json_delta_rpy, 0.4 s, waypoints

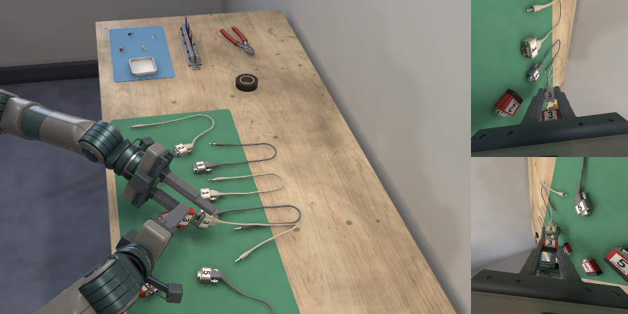R 791 -126 85, 49 80 -36, -49 -9 -87, 39. L 851 -94 51, 72 -59 -36, 50 8 86, 30. Camera 712 -878 908, 18 73 -66, 98 -21 4

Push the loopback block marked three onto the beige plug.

{"right": {"position": {"x": 0.0, "y": 0.1, "z": 0.1}, "grip": 0.23}, "left": {"position": {"x": 0.0, "y": 0.2, "z": 0.0}, "grip": 0.00}}
